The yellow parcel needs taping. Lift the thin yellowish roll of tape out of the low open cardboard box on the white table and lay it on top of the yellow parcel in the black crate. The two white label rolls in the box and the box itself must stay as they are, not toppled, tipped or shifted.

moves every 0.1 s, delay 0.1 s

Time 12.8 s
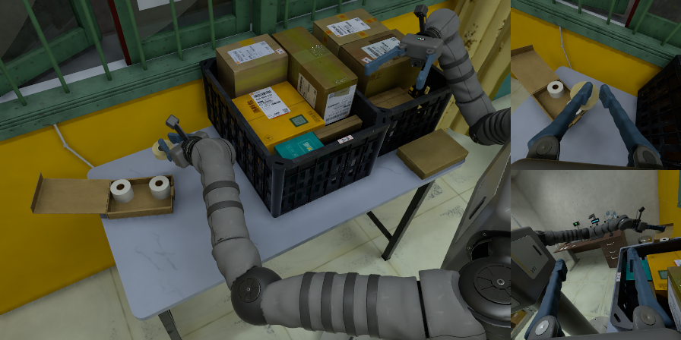C552 R585661449434507425427522565124e673715459 L442706439442549565572495569015e503676317

L557467530500508499500e495472514
L559470530499508499500e497473517
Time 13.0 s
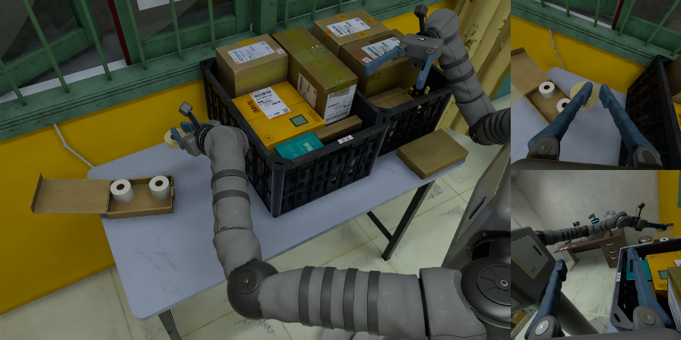C552 R585661449434507425427522565124e673715459 L451700444444549567575494566015e502671318

L559473530499507500500e499473520
L560476531500507500500e501473524
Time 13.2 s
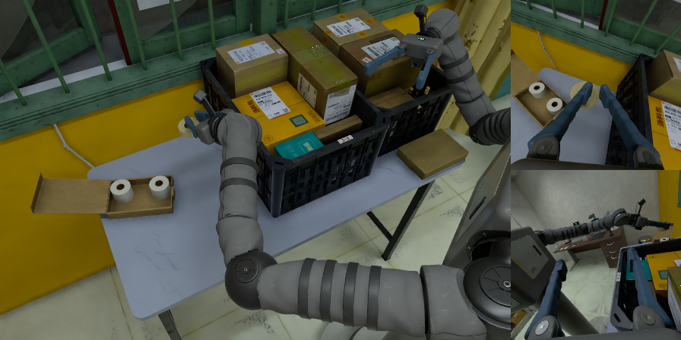C552 R585661449434507425427522565124e673715459 L461695449448550569578494563015e501667321

L561479532500507500500e503472527
L562482531500507500500e505472529
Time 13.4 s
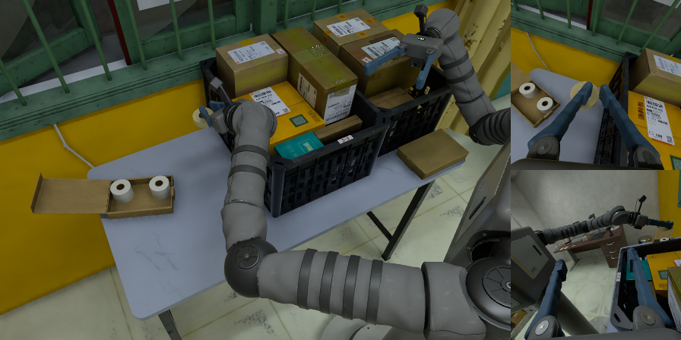C552 R585661449434507425427522565124e673715459 L471691454450550571580494560015e501662325

L562486531500506500500e508470532
L563491531500505500500e511470535
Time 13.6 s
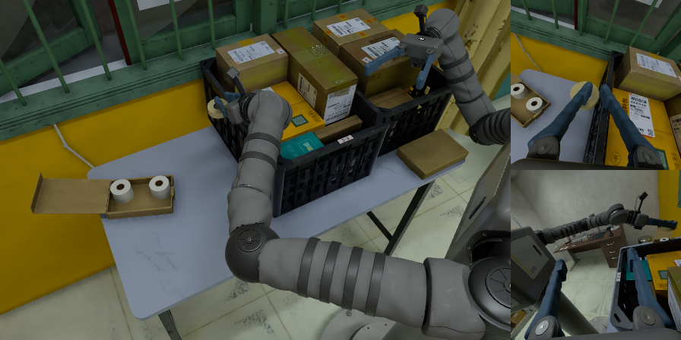C552 R585661449434507425427522565124e673715459 L481688460453550573582494556015e502658329

L563499532500505499500e514468538
L562508531499505499500e518466541
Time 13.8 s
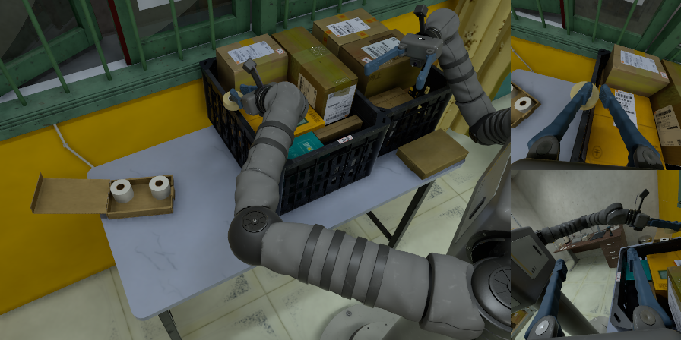C552 R585661449434507425427522565124e673715459 L492686465455549575584494554015e503653335

L557522529e523461543
L549533525e529457545
